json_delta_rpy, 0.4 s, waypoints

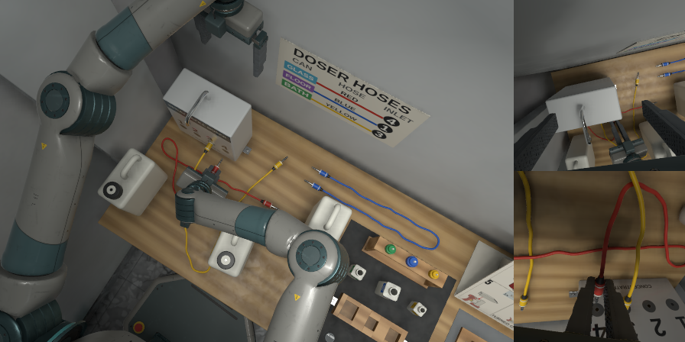R 568 204 884, 48 21 -85, -6 98 21, 14. L 754 241 1263, 0 0 -100, 0 -100 0, 128. Camera 422 -56 2000, 20 13 -97, 57 -82 0

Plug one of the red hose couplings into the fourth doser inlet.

{"right": {"position": {"x": 3.0, "y": 0.1, "z": -1.5}, "rotation": {"roll": 0.2, "pitch": -0.1, "yaw": 0.3}, "grip": 0.00}, "left": {"position": {"x": -0.3, "y": 0.2, "z": 0.2}, "rotation": {"roll": 0.0, "pitch": -0.1, "yaw": 0.0}}}
